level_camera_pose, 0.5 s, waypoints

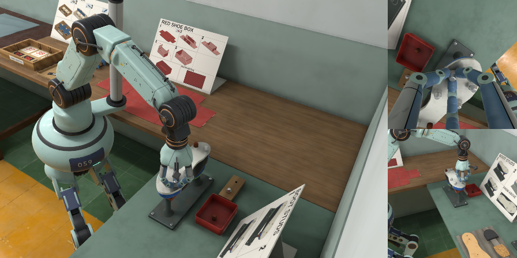R -18 742 721, 0 100 0, -88 0 47, 12, tips 0 -13 147, 12 7 146, -12 7 146. Camera 915, 3 60 80, 100 -5 0
R495685430500600500412500547012t500500500i500500500m500500500

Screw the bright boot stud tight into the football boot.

R495685430500600500401500490023t500494500i505503500m495503500
